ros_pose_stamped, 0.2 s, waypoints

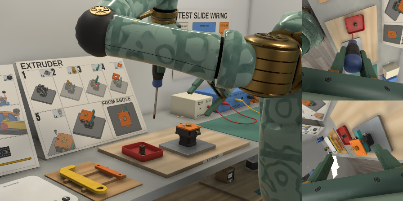R 501 -143 147, 15 75 -65, -27 -60 -75, 90. L 454 111 291, 22 -17 -96, 85 -45 27, 29. Base. Camera -304 951 450, 66 -71 -22, -73 -69 4
right_pose: {position: {x: 0.5010, y: -0.1428, z: 0.1475}, orientation: {x: -0.894, y: 0.157, z: -0.012, w: 0.420}}
right_gripper: {position: 0.0897}
left_pose: {position: {x: 0.4538, y: 0.1112, z: 0.2912}, orientation: {x: 0.850, y: 0.509, z: 0.050, w: 0.130}}
left_gripper: {position: 0.0288}
base: {forward: 0.0000, left: 0.0000, turn_left: 0.000}

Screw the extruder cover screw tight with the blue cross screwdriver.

right_pose: {position: {x: 0.5015, y: -0.1429, z: 0.1479}, orientation: {x: -0.894, y: 0.157, z: -0.012, w: 0.420}}
left_pose: {position: {x: 0.4570, y: 0.0930, z: 0.2914}, orientation: {x: 0.891, y: 0.436, z: 0.044, w: 0.119}}
left_gripper: {position: 0.0000}
